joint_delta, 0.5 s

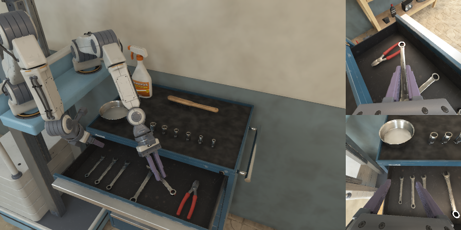R joints 24 30 138 47 43 27, 530 -162 1011, -7 57 -82, 99 -4 -11, 70. L joints -34 60 83 73 -2 106, 829 -174 949, 53 -32 -79, -55 -84 -3, 14. Torso joints 818. Camera 1114 -755 1742, -30 73 -61, 93 38 0

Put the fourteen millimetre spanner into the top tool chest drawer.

R500501500500500500500 L520643319301607539486
